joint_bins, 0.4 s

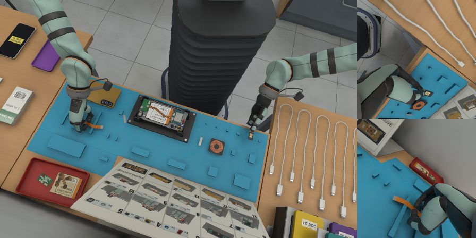R joints 1 76 -38 103 23 -41 104, 377 -467 3, 10 10 -99, 89 -46 4, 0, tips 15 29 90, 16 46 92, 6 36 60. L joints 69 39 -117 109 0 -61 -43, 431 64 40, 86 -51 -6, 9 4 99, 0, tips 14 -35 104, 15 -44 105, 5 -38 52. Torso joints 302. Base. Camera 647 -244 724, -36 10 -93, 7 99 8

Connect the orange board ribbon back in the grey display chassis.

128 129 128 129 129 127 128 0 128 128 128 128 128 128 128 128 128 128 128 128 128 128 128 128 0 128 128 128 128 128 128 128 128 128 128 128 128 128
